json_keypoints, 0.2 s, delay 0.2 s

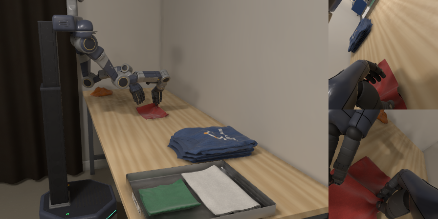R 552 19 60, 0 0 -100, -7 100 0, 2, tips 14 32 124, 21 48 125, 4 49 125, -13 47 122, -27 49 109. L 419 12 83, 24 1 -97, -6 100 -1, 54, tips 15 -12 124, 21 -81 125, 4 -81 125, -12 -82 122, -27 -84 109. Base. Camera -53 -1881 577, 32 91 -27, 94 -33 2
{"right": {"points": [552.2, 18.3, 180.2, 553.1, 7.9, 60.2, 551.6, 29.6, 60.2], "thumb": [13.5, 32.1, 124.0], "index": [21.1, 48.4, 125.0], "middle": [3.7, 49.4, 125.3], "ring": [-12.8, 47.3, 122.0], "little": [-27.5, 48.7, 109.3]}, "left": {"points": [389.6, 10.6, 199.4, 416.4, 48.6, 82.7, 420.8, -25.6, 83.2], "thumb": [15.2, -11.8, 123.9], "index": [21.0, -81.3, 125.1], "middle": [4.0, -80.9, 125.4], "ring": [-12.5, -81.8, 121.5], "little": [-27.3, -84.1, 109.0]}, "base": [0.0, 0.0, 0.000]}

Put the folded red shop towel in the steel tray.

{"right": {"points": [552.2, 18.3, 180.1, 553.1, 8.8, 60.1, 551.7, 28.7, 60.2], "thumb": [15.6, 43.8, 120.8], "index": [20.2, 41.9, 122.4], "middle": [4.2, 46.6, 123.4], "little": [-27.0, 49.2, 109.3]}, "left": {"points": [420.1, 8.9, 186.0, 434.8, 41.2, 67.2, 438.8, -20.6, 67.0], "thumb": [15.3, -18.8, 123.9], "index": [21.0, -74.2, 125.1], "middle": [4.0, -74.2, 125.4], "ring": [-12.4, -74.7, 121.6], "little": [-27.3, -76.6, 109.1]}, "base": [-0.1, 0.0, 0.000]}
